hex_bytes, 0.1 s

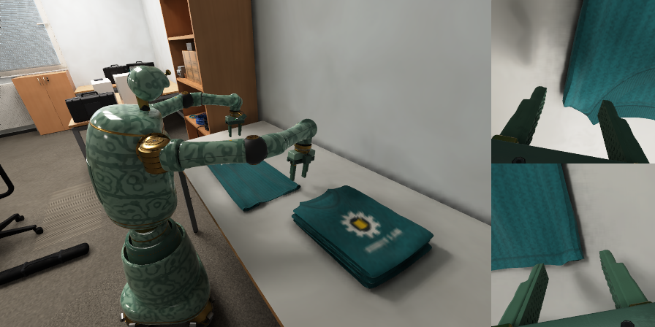R 181 564 888, -12 99 -6, 86 14 48, 55. L -117 562 1434, -11 99 -5, -87 -12 -47, 55. Base. Camera 623, -4 48 88, 100 9 0

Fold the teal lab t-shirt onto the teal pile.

8017F27E88008008008048008047EA81B7FD7FB7FC800800800
